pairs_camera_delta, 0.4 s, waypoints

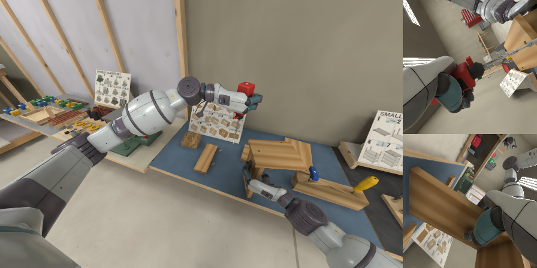R 244 152 636, 4 -63 78, -100 -3 3, 11, tips 21 39 153, 29 70 154, 6 71 154. L 211 -131 501, 89 -24 39, -45 -49 74, 0, tips 14 -54 142, 28 -40 132, 8 -42 97. Base. Head 22 38. Camera 1447, 0 -79 -62

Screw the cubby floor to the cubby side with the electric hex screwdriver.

R: position x=+0 y=+0 z=+0 rotation rx=+0.1 ry=+0.2 rz=-0.3 grip=-11 thumb thumb_x=-3 thumb_y=+38 thumb_z=-17 index index_x=+0 index_y=-26 index_z=-13 middle middle_x=+1 middle_y=-13 middle_z=-7 | L: position x=+32 y=+16 z=-38 rotation rx=-0.2 ry=+2.7 rz=+2.7 thumb thumb_x=+4 thumb_y=-22 thumb_z=-10 index index_x=-1 index_y=+5 index_z=-4 middle middle_x=+1 middle_y=+4 middle_z=-5 | base forward=+0 left=+0 turn_left=+0.0
